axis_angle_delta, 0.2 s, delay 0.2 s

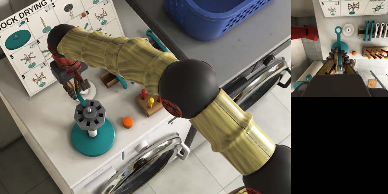R 732 -17 250, 0 0 -100, -23 -97 0, 11. Base. Camera 253 343 1496, 22 -35 -91, -78 -62 5

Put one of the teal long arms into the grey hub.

position: 0.0 0.0 -0.3; rotation: -0.99 -0.09 0.12 0.1; gripper: 0.0
base: 0.0 0.0 0.0
